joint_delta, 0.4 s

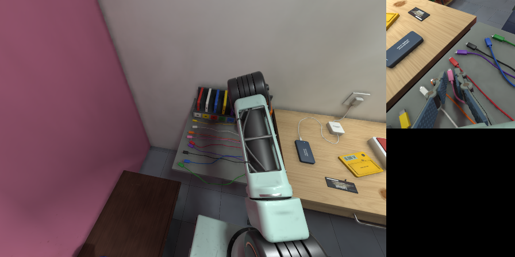R joints -19 68 -23 71 -13 74 135, 526 -100 31, -39 -58 -71, -83 56 0, 19. Torso joints 323. Base. Camera -5 154 696, 63 16 -76, 24 -97 0

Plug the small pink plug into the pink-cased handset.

R502511501492502498502500 B500500500
